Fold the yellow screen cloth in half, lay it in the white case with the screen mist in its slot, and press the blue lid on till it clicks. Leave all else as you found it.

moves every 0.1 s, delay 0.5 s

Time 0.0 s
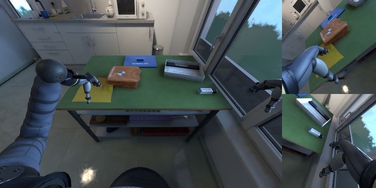C547 R631588326500600500513500599096t515488623i521606624m504606625r487607622l472604602e633584237 L438595342500600500487500401096t515512623i521394624m504394625r487393622l472396602e393605284

hold
B504500500
B516500500
B531500500
B544500500
B553500500
B558500500
B557500500
B553500500
B544500500
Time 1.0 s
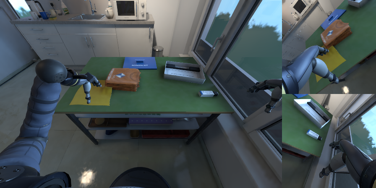C547 R631588326500600500513500599096t515488623i521606624m504606625r487607622l472604602e633584237 L438594342500600500487500401096t515512623i521394624m504394625r487393622l472396602e393605285

B532500500
B517500500
B505500503
B500500514
B499500528
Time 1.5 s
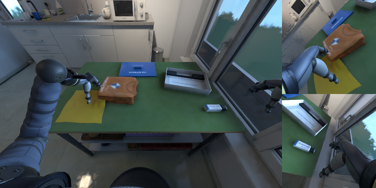C547 R631588326500600500513500599096t515488623i521606624m504606625r487607622l472604602e633584236 L438595342500600500487500401096t515512623i521394624m504394625r487393622l472396602e393605284

R498500502 L499501501 B499500542
L498501501 B500500554
R499499501 B500500563
R499500501 L499500499 B500500569
L499500499 B500500573
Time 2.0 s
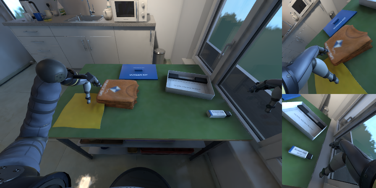C547 R631588326500600500513500599096t515488623i521606624m504606625r487607622l472604602e633584237 L438594342500600500487500401096t515512623i521394624m504394625r487393622l472396602e393605285

B500500575
B500500572
B500500567
B500500560
L501500500 B500500550
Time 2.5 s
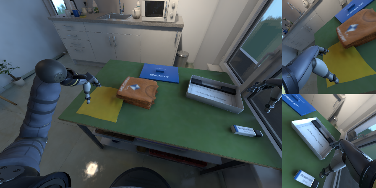C547 R630588327500600500513500599096t515488623i521606624m504606625r487607622l472604602e633584237 L438595342500600500487500401096t515512623i521394624m504394625r487393622l472396602e393605284

R501500499 B500500538
B500500525
R501500499 L501499500
R501500498 L502499501
hold
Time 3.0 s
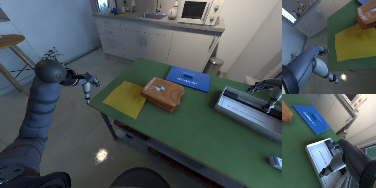C547 R630588327500600500513500599096t515488623i521606624m504606625r487607622l472604602e633584237 L438595342500600500487500401096t515512623i521394624m504394625r487393622l472396602e393605284

hold
R500499500
hold
hold
hold
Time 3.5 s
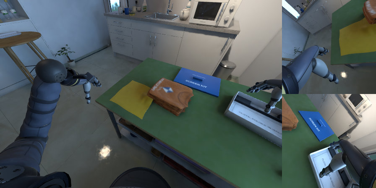C547 R631588326500600500513500599096t515488623i521606624m504606625r487607622l472604602e633584236 L438594342500600500487500401096t515512623i521394624m504394625r487393622l472396602e393605284

hold
Li501500500r500507501l500501500
Li502500500m501500500r500533498l502518507
Lm502500500r502561474l505549500
Li502500500r502554453l507562474
Lr504529452l505543454
Ll503514462
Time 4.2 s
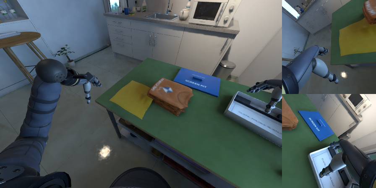C547 R631588326500600500513500599096t515488623i521606624m504606625r487607622l472604602e633584236 L438594342500600500487500401096t515512623i521394624m504394625r487395622l472396602e393605284

Lr500501492l501500481
Lr500500495l501499493
Lr500500498l501500498
Ri501500500r500494501l500499500 Lr500500498l500500498
Ri502500500m501500500r500467498l502482507 Lr500500498
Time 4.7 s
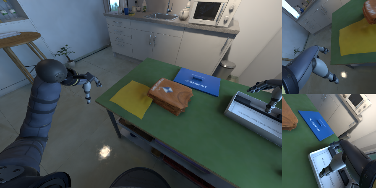C547 R631588326500600500513500599096t515488623i521606624m504606625r487607622l472604602e633584236 L438594342500600500487500401096t515512623i524395624m506394625r490460571l478462567e393605284

Rm502500500r502439474l505451500 Ll500500499
Ri502500500r502446453l507438474
Rr504471452l505457454
Rr502495473l503486462
Rr500499489l501500481
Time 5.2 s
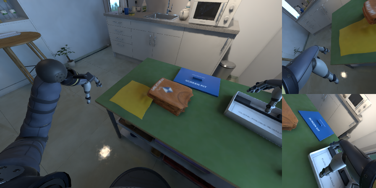C547 R631588326500600500513500599096t515488623i522605624m504606625r487595623l472599605e633584236 L438594342500600500487500401096t515512623i524395624m506394625r490460567l479461560e393605284

Rr500500495l501501493
R495500502t500507501i500490501m500493500 L503501504500501500500t500493501i500510501m500508500
R485501506t500512501i500485501m500488500 L509502512500504499500t500488501i500515501m500512500e497493505
R474502511500501500500t500512501i500487500m500488500 L517504521500507499500t500488501i500513500m500512500e493485509
R463503516t500513500i500489500m500488500 L523506530500510498500t500488500i500511500m500512500e499484515
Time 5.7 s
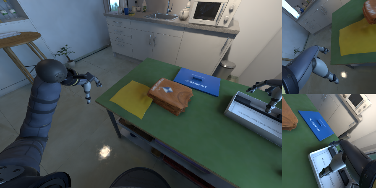C547 R631588326500600500513500599096t515488623i524605624m506606625r490541569l478539563e633584236 L438594342500600500487500401096t515512623i524395624m506394625r490460566l479461559e393605284

R456504518500502500500t500513500i500489500m500488500 L527507537500512498500t500487500i500511500m500512500e512492521
R453504520501502500500t500511500i500495500m500488500 L530508540500513497500t500488500i500505500m500511500
R452504520501502500500t500505500i500496500m501495500 L532508540501514497500t500495500i500504500m500505500
R452503520t500501500 L532507539501514497500t500501500i500501500m501500500
R452503520500501500500t500508499i499494499m500497499r500500498l500500499 L529507537501513498500t500495500i500505500m500502500
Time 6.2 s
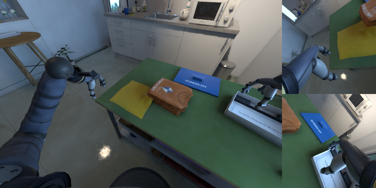C547 R620589331500600500514500599074t515502624i524589625m506592625r490540566l479539560e632585242 L445596351501600500478500403074t515498624i524411625m506408625r490460566l479461559e392600289

R452504520500502500500t500501500i500499500m500499500r500500499l500499500 L525507532501513498500t500498500i500501500m500502500
R452504520501502500500t500508500i500496500m500494500r500500499l500500499 L519511525501510498500t500495500i500503500m500503500
R451503519t500498500i500502500m500500501r500500501l500500501 L514521517501505498500t500501500i500499500m500501500
R452503519501501500500t500498500 L509527511t500501500
R452504520500502500500m500502500 L504525505
